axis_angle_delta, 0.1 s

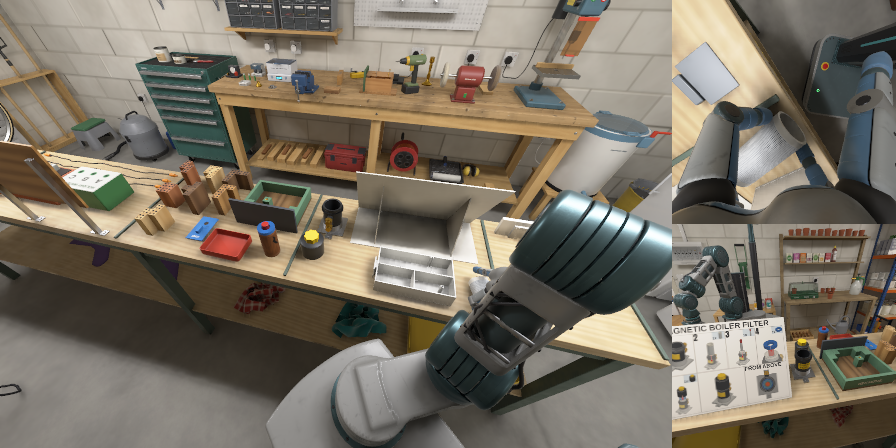R 37 -404 32, 0 0 -100, 58 81 0, 50, tips 0 -34 157, 120 0 142, 0 35 158, -120 0 142. Base. Camera 7 117 673, 59 -40 -71, -56 -83 0

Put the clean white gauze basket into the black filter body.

position: 0.2 -0.2 0.8; gripper: 3.5; thumb: 0.0 0.2 0.0; index: -0.1 0.0 0.1; middle: 0.0 -0.4 -0.1; ring: -0.1 0.0 0.0
base: 0.0 0.0 0.0
